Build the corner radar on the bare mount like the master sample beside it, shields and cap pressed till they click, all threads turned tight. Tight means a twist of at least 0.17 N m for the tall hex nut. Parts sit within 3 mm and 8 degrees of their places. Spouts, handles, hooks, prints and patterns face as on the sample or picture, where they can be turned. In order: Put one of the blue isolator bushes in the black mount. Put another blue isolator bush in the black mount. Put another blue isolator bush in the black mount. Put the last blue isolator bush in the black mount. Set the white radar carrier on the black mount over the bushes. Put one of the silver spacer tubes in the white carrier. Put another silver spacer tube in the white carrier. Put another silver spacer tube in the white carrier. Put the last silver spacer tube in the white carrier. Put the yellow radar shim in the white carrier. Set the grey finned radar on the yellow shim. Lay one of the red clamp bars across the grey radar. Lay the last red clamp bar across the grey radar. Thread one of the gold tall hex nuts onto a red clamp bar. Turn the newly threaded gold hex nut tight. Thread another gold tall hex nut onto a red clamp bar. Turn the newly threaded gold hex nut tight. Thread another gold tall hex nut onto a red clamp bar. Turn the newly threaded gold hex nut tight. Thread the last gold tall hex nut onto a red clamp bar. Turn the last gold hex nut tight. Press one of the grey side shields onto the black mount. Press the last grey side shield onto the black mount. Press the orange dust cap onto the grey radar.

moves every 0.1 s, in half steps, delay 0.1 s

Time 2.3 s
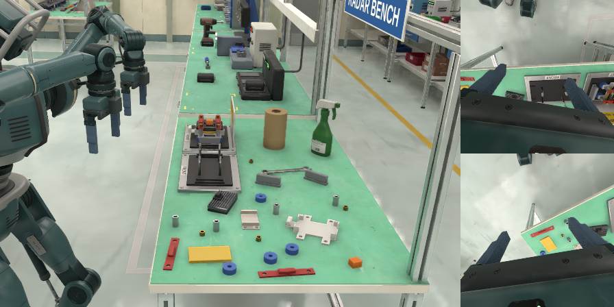C522 R424617545500600500524500597110e376572486 L426625636499600500524500597110e389565700

hold
R500494500 L500494500
R500480500e500482500 L500480500e500482500
R500464500e500464500 L500464500e500464500
R500458500e500456500 L500458500e500456500
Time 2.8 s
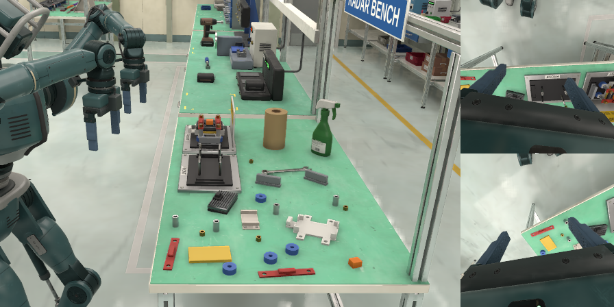C522 R424613545500600500524500597110e376568486 L427620636499600500524500597110e389561700

R500462500e500458500 L500462500e500458500
R500472500e500468500 L500472500e502468499
hold
hold
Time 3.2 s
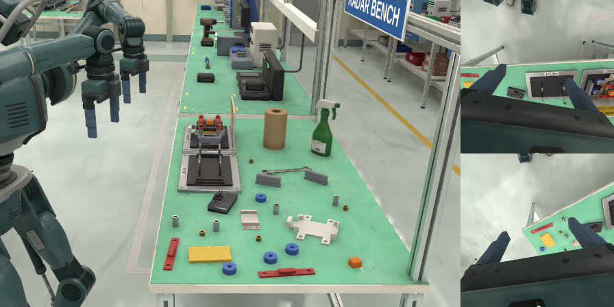C522 R424607545500600500524500597110e376562486 L426615636499600500524500597110e389554700

hold
hold
hold
B501500501
B504501507
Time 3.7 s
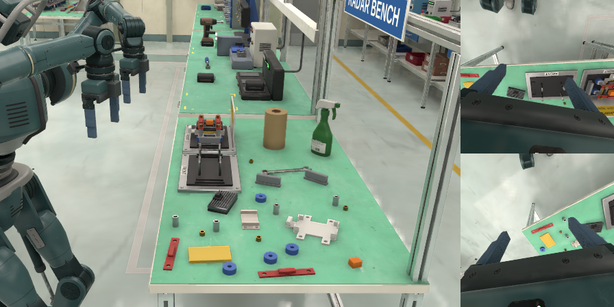C522 R424607545500600500524500597110e376562486 L426615636499600500524500597110e389555700

B511502517
B518503529
B525504540
B531505550
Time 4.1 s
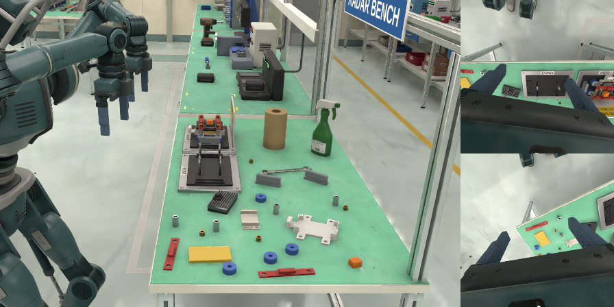C522 R434607551500600500516500599110e391562489 L430615643499600500517500599110e387555704

B536506558
B540507565
B544509572
B548510578
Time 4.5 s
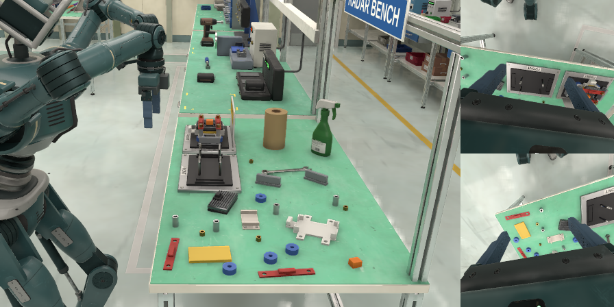C522 R457607571500600500497500600110e426562502 L436615659499600500498500600110e382555712

B550510580
B549510580
B549510580
B548510579
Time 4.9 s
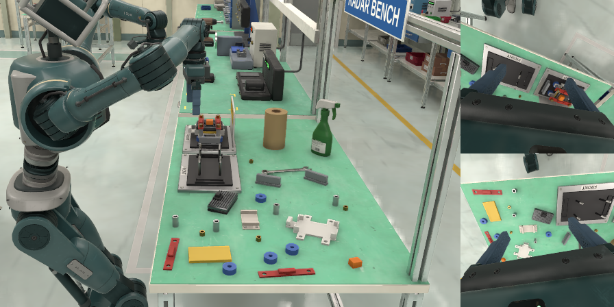C522 R481607601500600500474500597110e467562527 L439615682499600500474500597110e374555721

B546509575
B543508570
B539507563
B534506555
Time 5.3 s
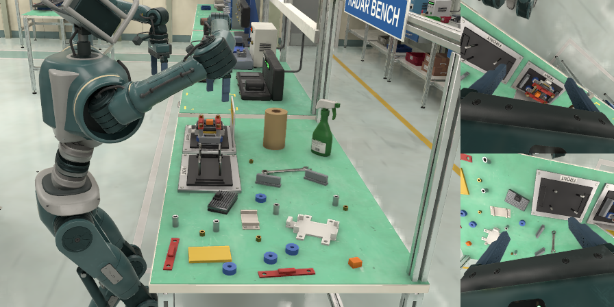C522 R495607632500600500454500589110e497562556 L437615703499600499455500589110e366555726

B529505547
B522504537
B516503526
B509501514
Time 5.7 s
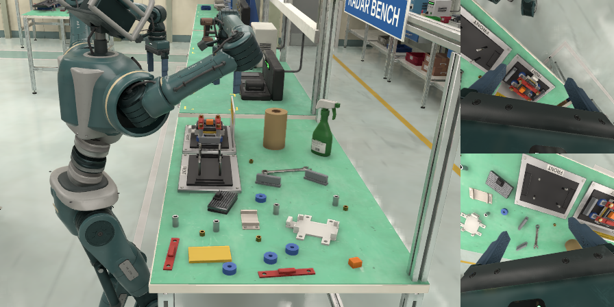C522 R499607650500600500444500583110e510562575 L434615713499600499445500583110e361555729

hold
hold
hold
hold
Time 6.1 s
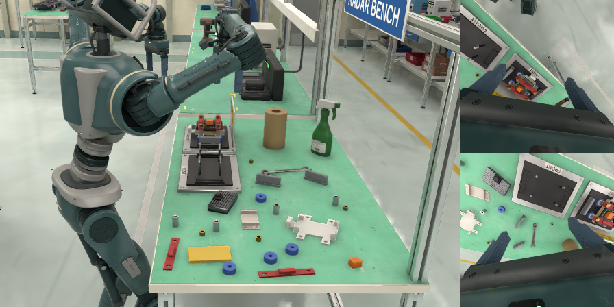C522 R500607651500600500444500583110e511562576 L434615714499600500444500583110e361555729

hold
hold
hold
R504510494
R509524487
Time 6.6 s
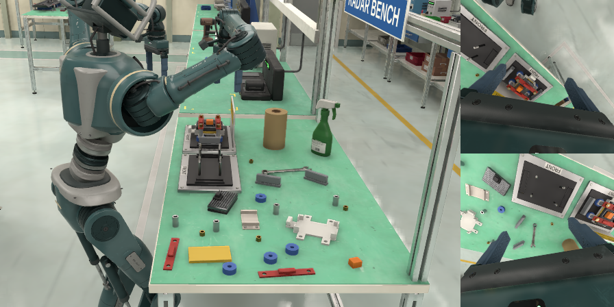C522 R500607651500600500444500583110e511562575 L434615714499600500444500583110e361555729

R518548472
R526566462
R531580453
R534588449e513544446
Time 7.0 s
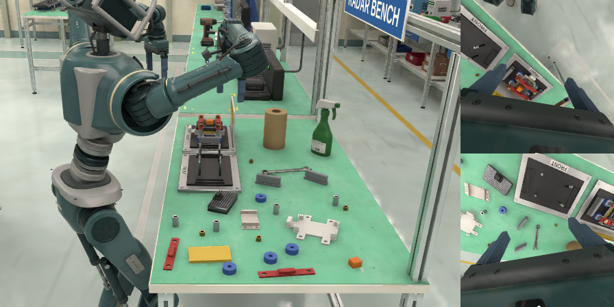C522 R504618644500600500444500583110e515570567 L434615714500600499444500583110e360555729

R535590447e509544443
R535590447e506546447
R535590447e503546448
R536590449e500546452
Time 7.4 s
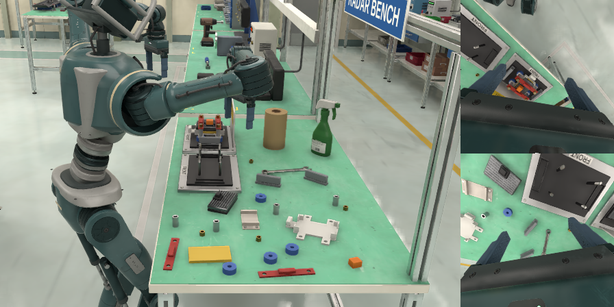C522 R512638633500600500444500583110e516579556 L434615714500600499444500583110e360555729

R536590449e498548452
R536588449e495544456
R535582451e493534459
R531572457
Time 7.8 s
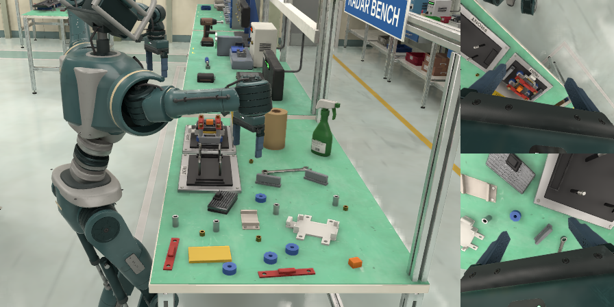C522 R520657622500600500444500583110e515588546 L434615714500600499444500583110e360555729

R521554469
R513534481
R507514490500500500500
hold
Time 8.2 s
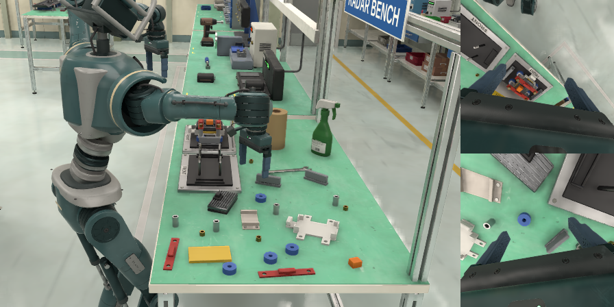C522 R524667616500600500444500583110e514592543 L434615714500600499444500583110e360555729

R500500500
hold
R500502500500500500460
R503508497500500500460
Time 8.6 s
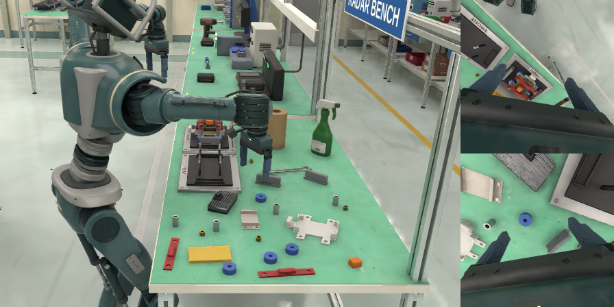C522 R524668616500600500444500583105e514592543 L434615714499600499444500583110e361555729

R507516492500500500460
R512524488500500500460
R514530487500500500461
R514532487
